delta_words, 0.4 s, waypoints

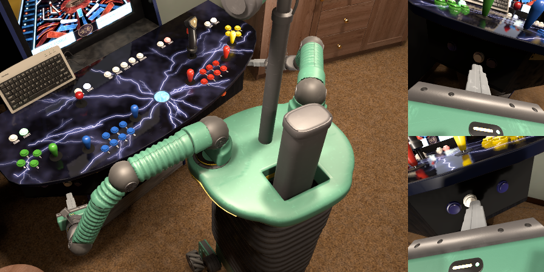R 215 1363 1744, -90 26 35, 36 0 93, 0. L -513 1355 933, -38 26 89, 92 0 39, 0. Base. Camera 2280, -1 74 68, 100 1 0

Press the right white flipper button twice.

R left 6 away 1 tipaway 0 open 1 L right 51 up 17 near 58 tipaway 0 open 1 B500500500
